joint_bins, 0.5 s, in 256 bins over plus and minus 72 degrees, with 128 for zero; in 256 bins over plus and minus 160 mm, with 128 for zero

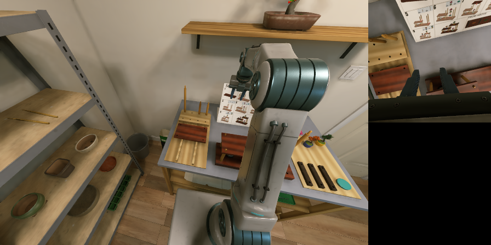R joints -5 22 -12 84 2 64 6, 620 -41 317, 16 -6 -98, -20 -98 3, 40. Torso joints 529. Base. Camera 3 162 721, 68 10 -73, 15 -99 0

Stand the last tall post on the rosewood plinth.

114 143 137 107 126 129 131 93 128 128 128 128
